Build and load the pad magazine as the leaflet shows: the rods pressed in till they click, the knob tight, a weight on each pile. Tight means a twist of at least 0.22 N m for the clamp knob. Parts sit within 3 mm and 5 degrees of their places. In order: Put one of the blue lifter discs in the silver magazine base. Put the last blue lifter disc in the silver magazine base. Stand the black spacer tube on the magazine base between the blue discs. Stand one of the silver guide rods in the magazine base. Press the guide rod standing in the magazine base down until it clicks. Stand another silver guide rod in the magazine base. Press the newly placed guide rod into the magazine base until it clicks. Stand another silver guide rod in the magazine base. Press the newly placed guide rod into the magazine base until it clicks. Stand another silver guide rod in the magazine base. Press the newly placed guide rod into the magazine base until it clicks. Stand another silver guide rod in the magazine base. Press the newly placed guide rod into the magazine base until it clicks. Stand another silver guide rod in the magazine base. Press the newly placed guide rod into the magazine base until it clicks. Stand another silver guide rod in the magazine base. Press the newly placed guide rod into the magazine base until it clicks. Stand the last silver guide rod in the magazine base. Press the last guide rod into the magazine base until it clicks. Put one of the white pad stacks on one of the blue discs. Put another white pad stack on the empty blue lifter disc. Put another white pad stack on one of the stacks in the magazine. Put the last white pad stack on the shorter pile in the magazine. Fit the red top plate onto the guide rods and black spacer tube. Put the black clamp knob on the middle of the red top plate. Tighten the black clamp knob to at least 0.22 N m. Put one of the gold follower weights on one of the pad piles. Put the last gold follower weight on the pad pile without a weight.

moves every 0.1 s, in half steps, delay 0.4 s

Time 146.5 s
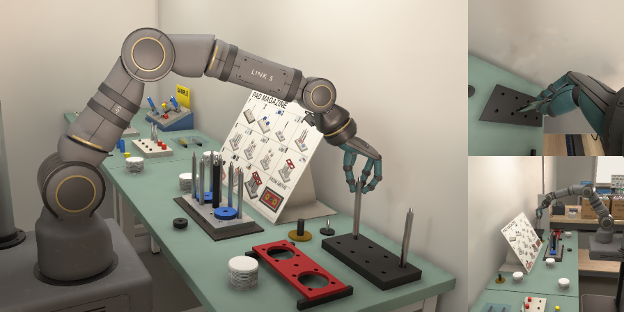C517 R566578475501600500600499503006t512527605i520544606m505547605e466516459

R373496560501510502500
R376494565498510501500
R378494573498510501500
R383494577498510501500
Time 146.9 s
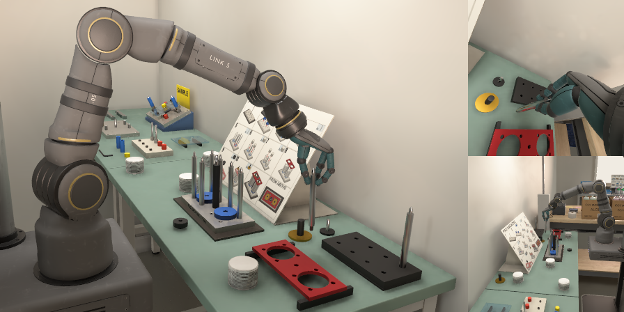C517 R544578482502600500600498498006t512527605i520544606m505547605e448508456

R385494582500510500500
R389494585500510500500
R391494589500508500500
R394496589500508500500
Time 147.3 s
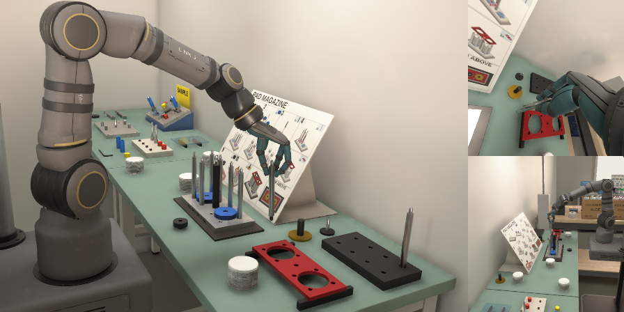C517 R523577493502600500600498492006t512527605i520544606m505547605e438505447

R400500584500508500500
R422516565500508500500i499499499m501499500
R449530541500508500500
R476530520
